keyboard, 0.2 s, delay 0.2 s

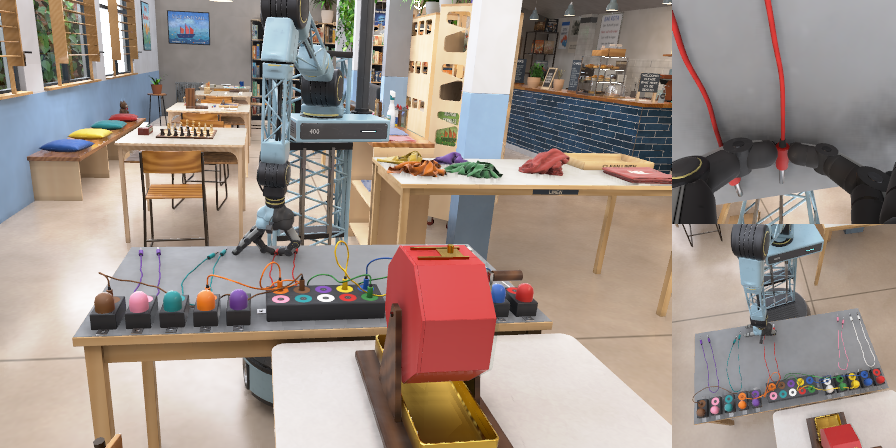R -166 612 1570, 1 99 17, -99 -2 14, 9, tips 0 -19 156, 30 124 158, 0 14 159, -30 121 160. Base. Camera 614, 1 31 95, 100 -4 0

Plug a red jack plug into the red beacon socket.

> r8 s1 x9 index 0 -2 1 middle 0 -1 0 ring 0 -5 3
